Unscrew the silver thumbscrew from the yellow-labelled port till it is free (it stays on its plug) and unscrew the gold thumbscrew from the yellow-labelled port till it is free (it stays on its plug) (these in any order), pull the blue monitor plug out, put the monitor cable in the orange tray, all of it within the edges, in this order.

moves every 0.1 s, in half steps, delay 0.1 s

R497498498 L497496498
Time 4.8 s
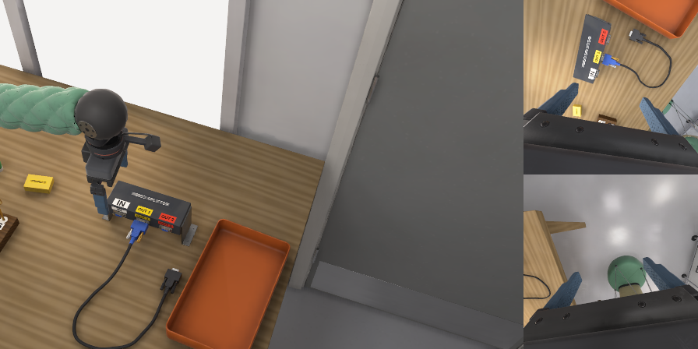C551 R462753274500600500483500401110e423714155 L446752433500600500484500401110e340751474

hold
L498498499
Re508500507 Le503490499
R498498499
Re508494507 Le497480501
Re507494504 Le496476500
Re509490505 Le496474500
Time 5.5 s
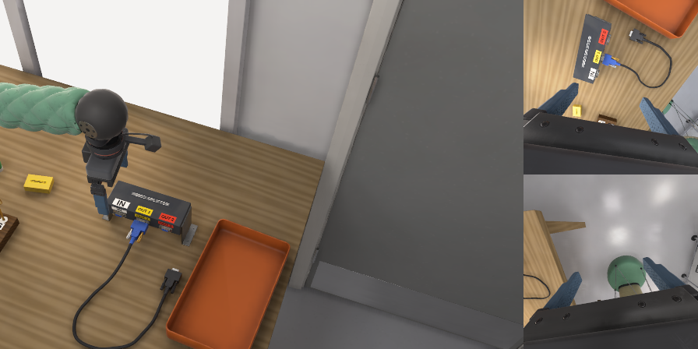C551 R462753274500600500483500401110e423713155 L446752433500600500484500401110e339749474

Re509492505 Le496474500
Re509488505 Le495470501
Re509488505 Le495470501
Re509486505 Le496466500
Re509486505 L497498498e496464500
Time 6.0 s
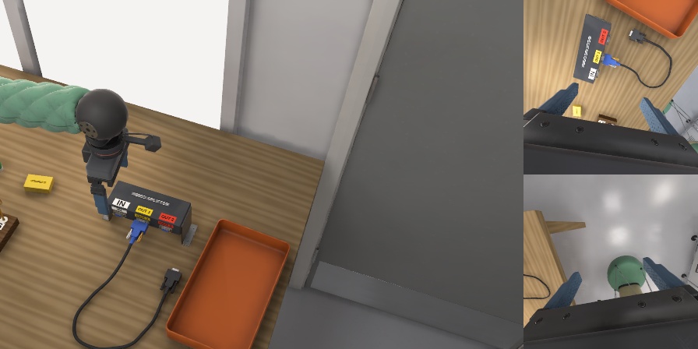C551 R462753274500600500483500401110e424708154 L446752433500600500484500401110e335742474

Re509486505 Le496466500
Re509486505 Le496466500
Re509484505 Le496462500
Re509484505 Le497458501
Re508486507 Le498460499
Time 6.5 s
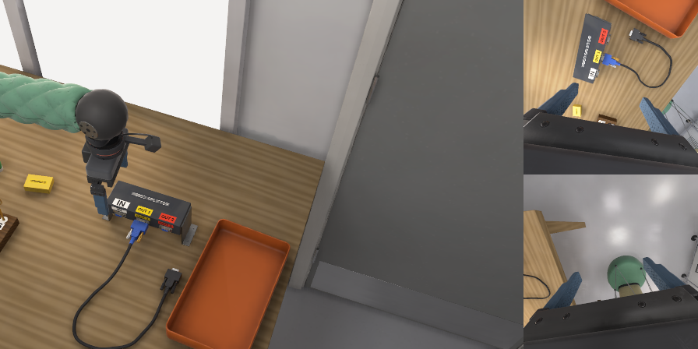C551 R462753274500600500483500401110e425703153 L446752433500600500484500401110e332733474

Re508486507 Le500462500
Re508486507 Le500466500
Re508486507 Le500464500
Re508486507 Le502462501
Re508488507 Le503464499
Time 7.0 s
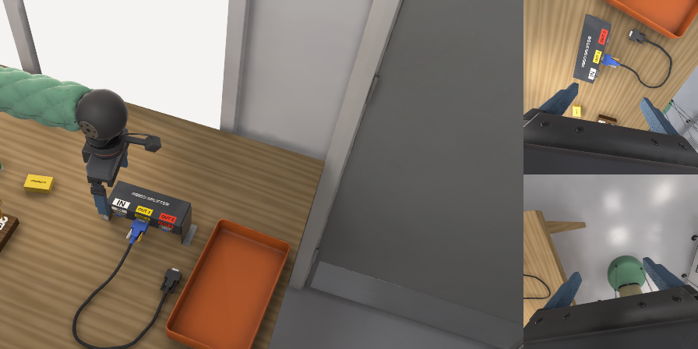C551 R462753275500600500483500401110e426697153 L446752433500600500484500401110e329724474

R497496498e508490507 L498494496e504468500
Re507490509 Le507470500
hold
Re505496508 Le507480500
hold
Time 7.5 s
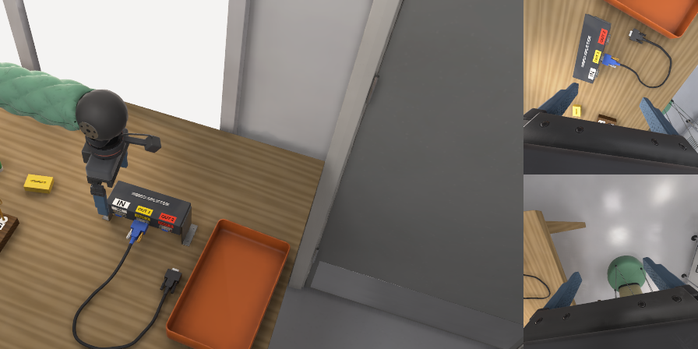C551 R462753274500600500483500401110e426694153 L446752433500600500484500401110e328717474

L498492499
R497498498
L498494499
hold
hold
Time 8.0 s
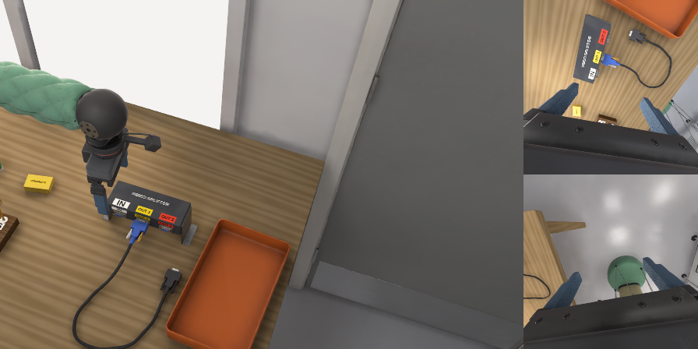C551 R462753275500600500483500401110e426693153 L446752433500600500484500401110e327716474

hold
L498500496500492500460
L499504497500482500460e514506499
L502508497500474500460e515520498
L502514497500466500460e515520498
L502514497500464500464e515518498
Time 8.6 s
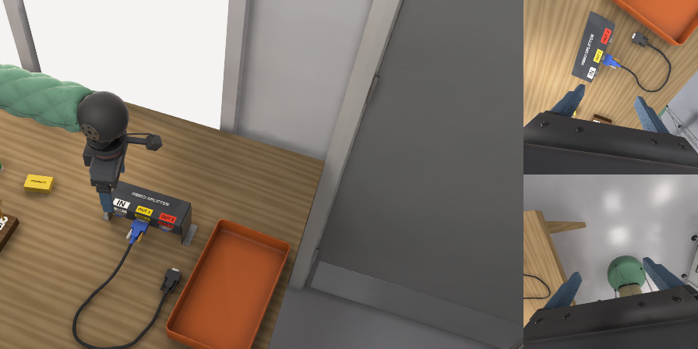C551 R462753274500600500483500401110e426693153 L446754433500600500496500400078e328718473

L502516497500464500500e515520498
L503514495501464498500e516520496
L503514495501464498500e516518496
L503512495500466500500e514506499
L502516497500464500500
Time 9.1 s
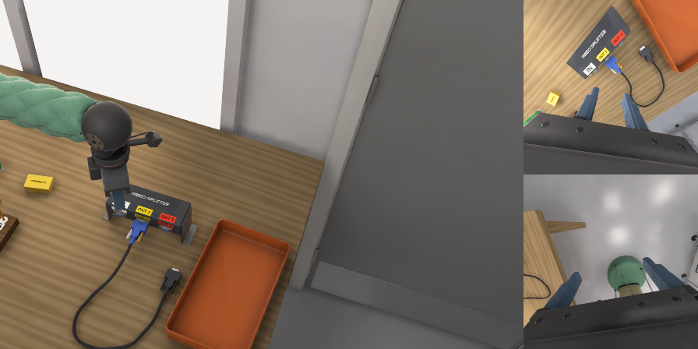C551 R462753275500600500483500401110e426693153 L448758432500600500527500404042e330725472

L503516495500464500500
L505514496500464500500
L504514498500464500500
L502516497501464498500
L503516495501464498500
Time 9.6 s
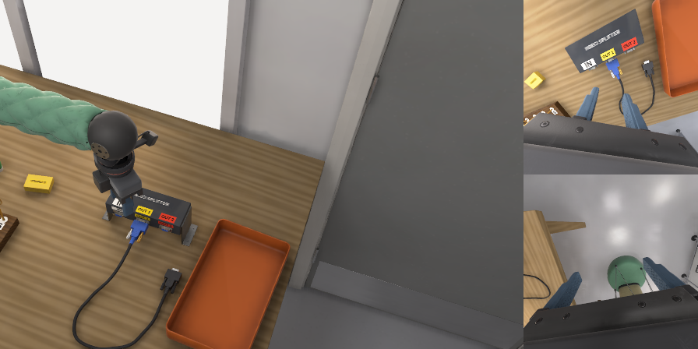C551 R462753274500600500483500401110e426693153 L449764431500600500558500419042e331726472

L503516495498466499500e512484503
L502516497498466499500
L502520497500464500500
L503522495500464500500e517502499
L506526494500464500500e515514498
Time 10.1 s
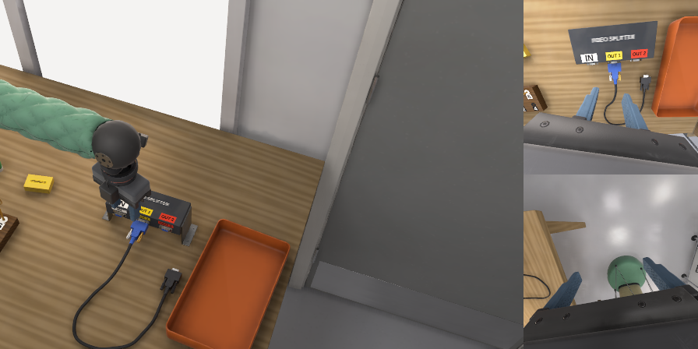C551 R462753274500600500483500401110e426693153 L451770431500600500584500446042e332725472

L505538496501468498500
L505548496501474498500
L503548495500484500500
L502542497
L499524497
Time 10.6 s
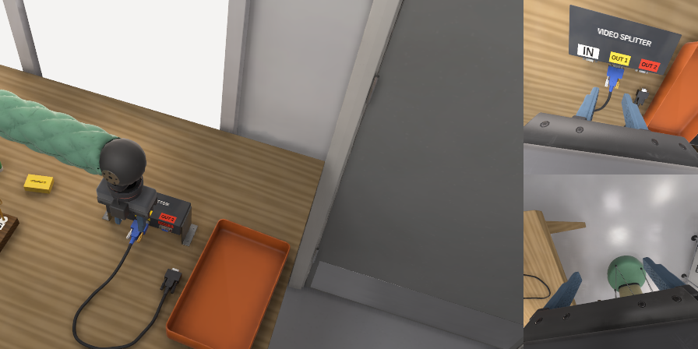C551 R462753275500600500483500401110e426693153 L453782430500600500596500471042e333728472

hold
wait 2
L498496499
hold
L497494498
L497492498
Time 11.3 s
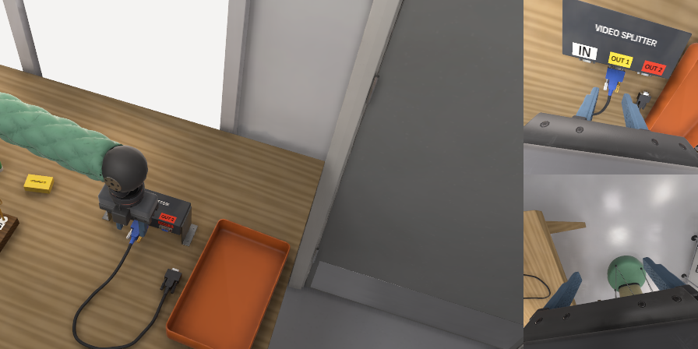C551 R462753274500600500483500401110e426693153 L453786430500600500596500471042e334728472

hold
hold
hold
L499520497
L499542497e520480502
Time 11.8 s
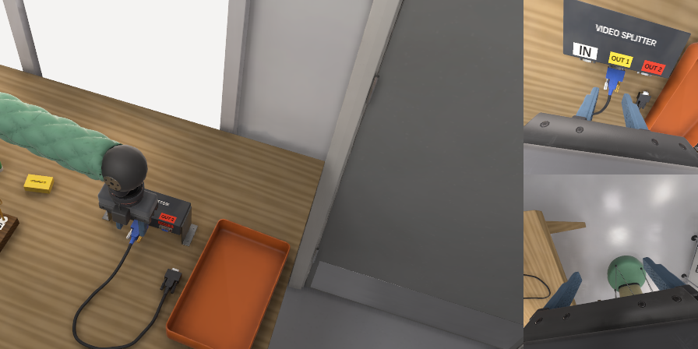C551 R462753275500600500483500401110e426693153 L453786430500600500596500471042e333728472

L501544498e519478504
L503534499e524478503
L510522495
L520504491
L522498490
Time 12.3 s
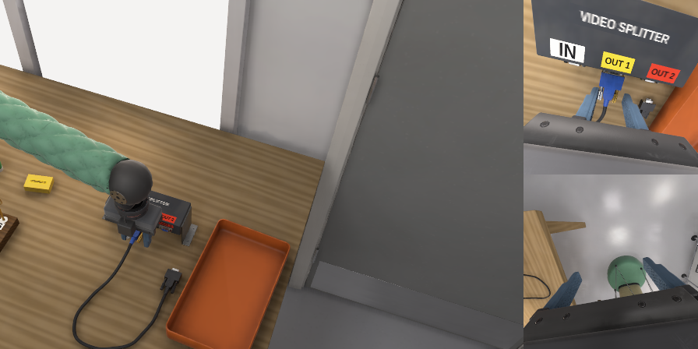C551 R462753275500600500483500401110e426693153 L455796429499600500596501471044e337725472

L525500489
L524504491
L525508489
L525510489
L525510489
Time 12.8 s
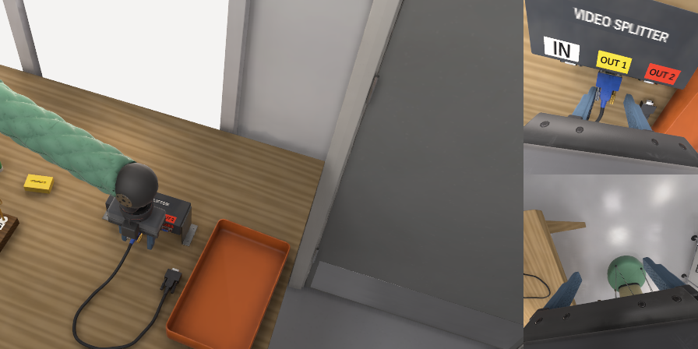C551 R461752275500600500483500401110e426693153 L456797429496600501596504471050e343720473

L522512490
L521514492
L519518492
L513526494
L508530495
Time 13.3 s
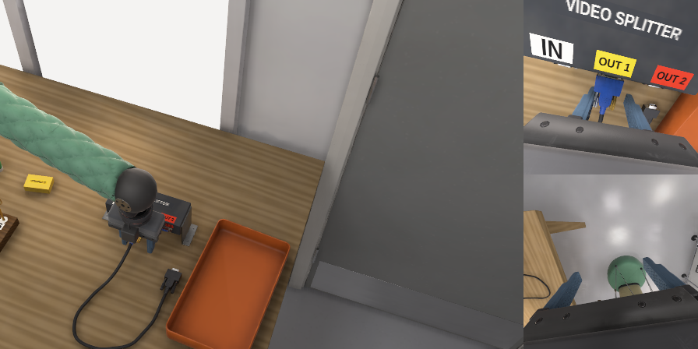C551 R461753274500600500483500401110e426693153 L456801429497600501596503471050e343720472

L501524498498500496500
L495510501
R494496499 L486500503
R493496500 L474498508
L463496511e466540494
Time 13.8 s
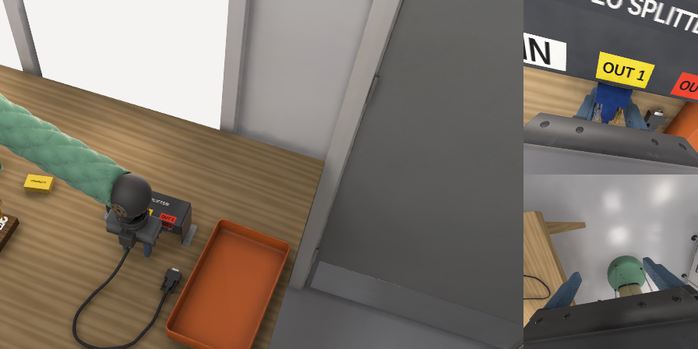C551 R462753274500600500483500401110e426693153 L454807429500600500596500471042e338725472

L463494511e467544492
L467492508e480524495
R494494499 L468488507e480512498
R493494500 L471484506
R492494502 L471480506
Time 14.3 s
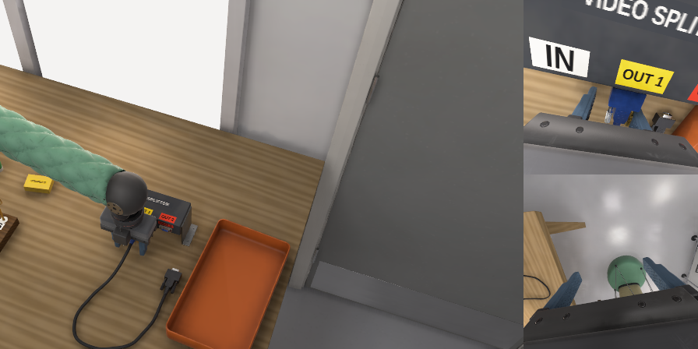C551 R462753274499600500483500401110e426692153 L451807430498600501596502471050e332732471

L473476507
L475472506
L476472504
L479470504
L485468502
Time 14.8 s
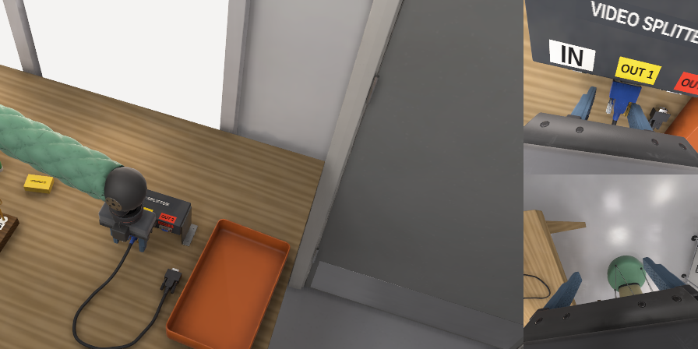C551 R462753275500600500483500401110e426692153 L451802430499600501596501470051e331732471

L487470502
L493468500
L501478498
L505490499
L508494498
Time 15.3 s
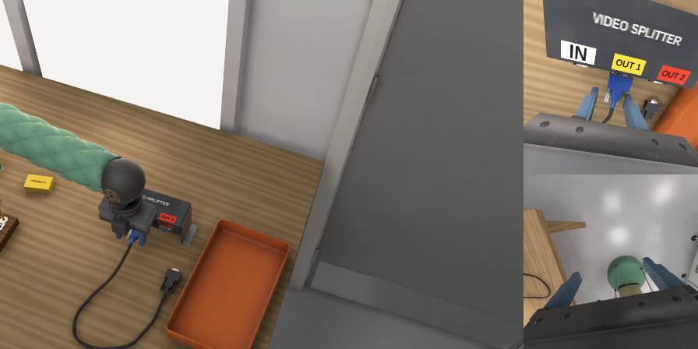C551 R461752275500600500483500401110e426692153 L452796430501600499596499471043e331732471

L507496497
hold
hold
hold
hold
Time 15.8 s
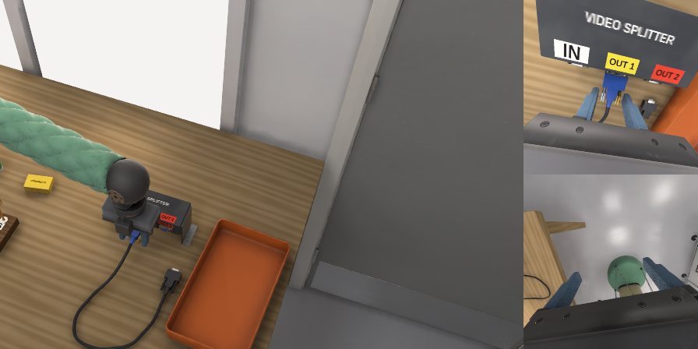C551 R462753274500600500483500401110e426693153 L454796429500600500596500471042e334730471

hold
R496496502 L489496503
L489496503
hold
hold
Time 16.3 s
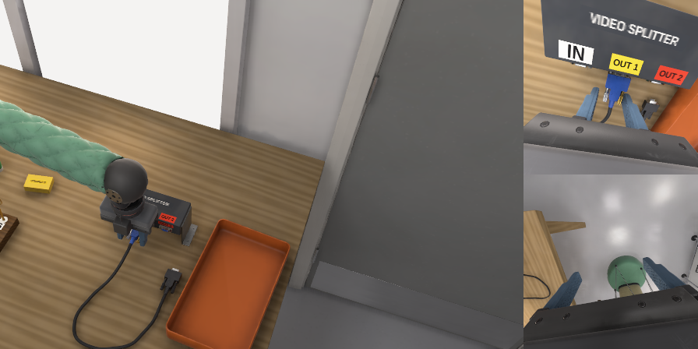C551 R462753275500600500483500401110e426693153 L453796430500600500596500471042e333731471

hold
L513496494
L524496491e548458506
L516502493e539462505
L505510496e524476503
L502520497
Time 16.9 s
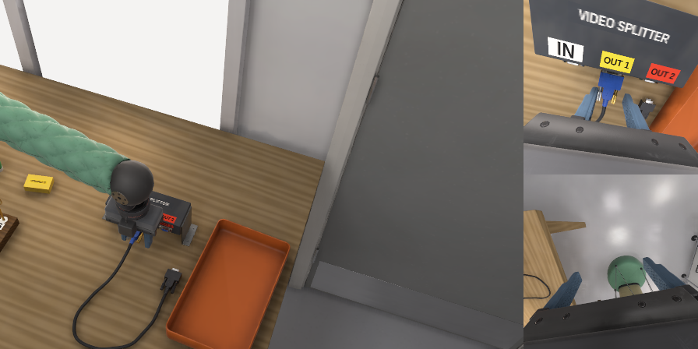C551 R461753275500600500483500401110e426693153 L455796429499600500596501471045e337727472

L502526497
L502528497
R497498501 L498526499
L487516502
R497496498 L477506503
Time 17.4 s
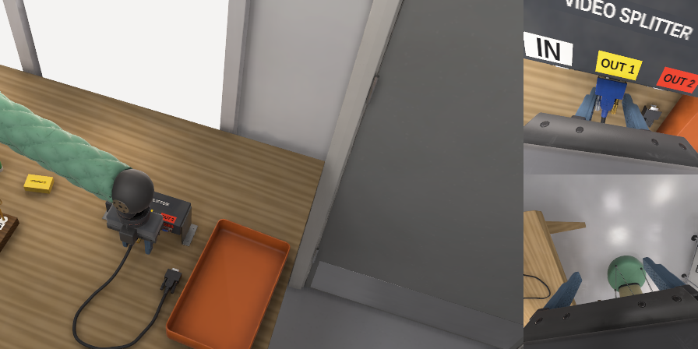C551 R462753274500600500483500401110e426693153 L455804429499600500596501471043e338726472

L469500505
L467496508
L477488503
L480482502
L483472501
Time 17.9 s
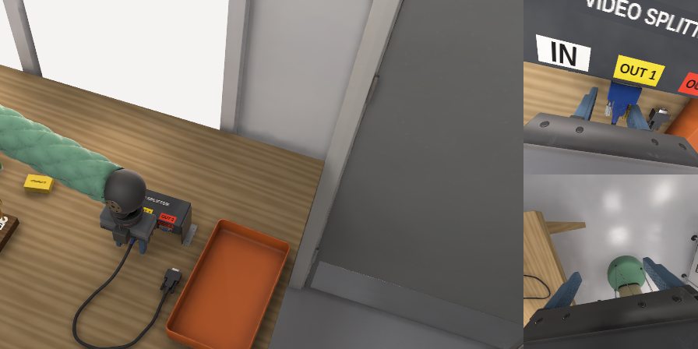C551 R462753274500600500483500401110e426693153 L452804430500600500596500471046e332731471

L485466502e502494501
L486462501e503492502
L490464501e511490502
L499470497
L507484492
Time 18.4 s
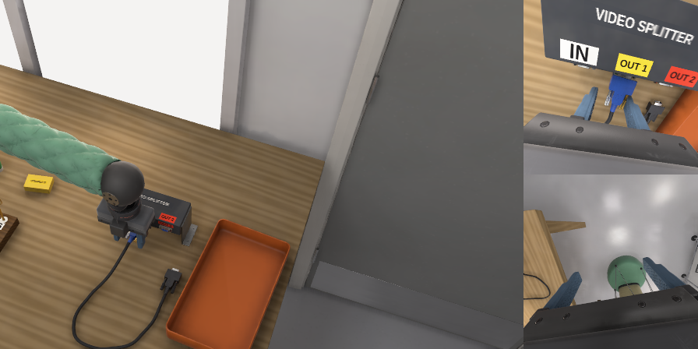C551 R461753275500600500483500401110e426693153 L451797430500600500596500471046e331732471

L506492494
hold
L502496497
R499500497 L503496495
hold
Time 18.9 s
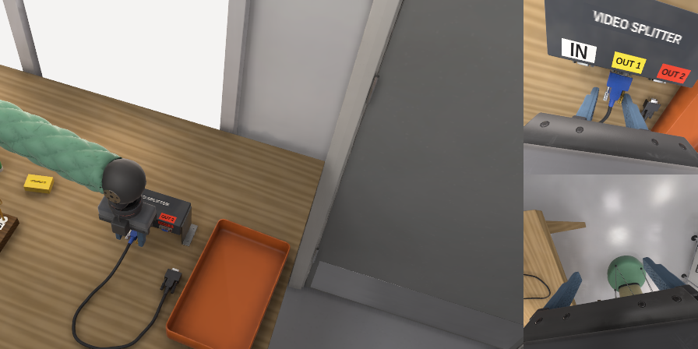C551 R461753274500600500483500401110e426693153 L452796429500600500596500471042e333730471

L499498502
L499498513
L503498525
L508498530
L509496531
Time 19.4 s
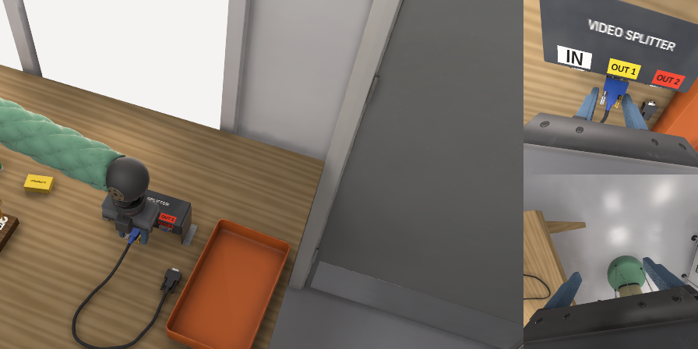C551 R461753274500600500483500401110e426693153 L454796432500600500596500471042e333730471

L505496519
hold
hold
L497494498500500500460
L496494500500500500460
